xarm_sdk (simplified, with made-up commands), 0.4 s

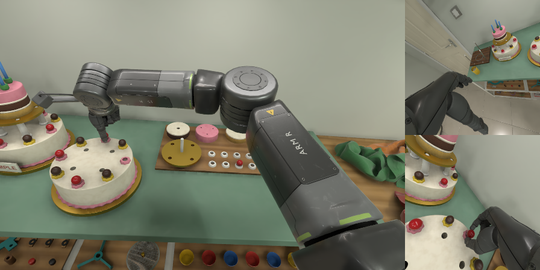R 679 -102 104, 0 0 -100, 99 -15 0, 9, tips 16 31 125, 15 66 125, 7 45 65, -10 42 57, -22 41 52. L 462 373 356, 0 0 -100, -100 0 0, 96, tips 15 12 123, 21 -106 124, 4 -106 125, -13 -107 122, -28 -104 102. Base. Head -35 30. Camera 141 -50 475, 63 -50 -59, -57 -82 8
right.set_servo_cartesian([678.8, -101.7, 103.6, 179.9, -0.1, 81.2])
right.set_gripper_position(80)
right.move_thumb(16.1, 31.3, 124.6)
right.move_index(15.3, 66.0, 125.1)
right.move_middle(6.7, 44.5, 64.7)
right.move_ring(-9.9, 42.4, 57.1)
right.move_little(-21.7, 41.0, 52.3)
left.set_servo_cartesian([462.0, 373.0, 355.5, 179.9, -0.1, -90.0])
left.set_gripper_position(850)
left.move_thumb(15.0, 12.0, 123.1)
left.move_index(21.1, -105.7, 124.2)
left.move_middle(4.0, -106.2, 125.3)
left.move_ring(-12.5, -106.9, 121.5)
left.move_little(-28.1, -104.4, 102.2)
base.move(0.0, 0.0, 0.0)
head.move(-34.9, 29.7)

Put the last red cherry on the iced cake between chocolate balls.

right.set_servo_cartesian([679.0, -101.6, 103.5, 179.9, -0.1, 81.2])
right.set_gripper_position(142)
right.move_thumb(16.1, 24.6, 124.6)
right.move_index(15.2, 68.8, 125.2)
right.move_middle(6.7, 43.5, 69.7)
right.move_ring(-9.9, 42.4, 61.1)
right.move_little(-20.7, 39.0, 55.3)
left.set_servo_cartesian([461.9, 373.1, 355.5, 179.9, -0.1, -90.0])
base.move(-0.2, -0.1, 0.0)
